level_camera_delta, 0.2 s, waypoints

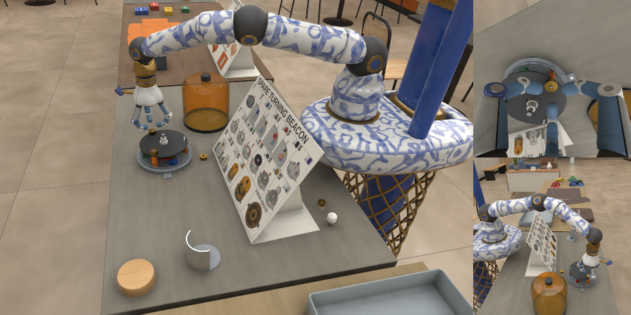R -253 632 997, 0 100 0, 61 0 79, 33, tips 0 -24 133, 21 13 132, -21 12 133. Base. Camera 722, 2 60 80, 100 -4 0

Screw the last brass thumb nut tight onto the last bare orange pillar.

R500496500500500500503t500498502i502501502m498501502 B500500500
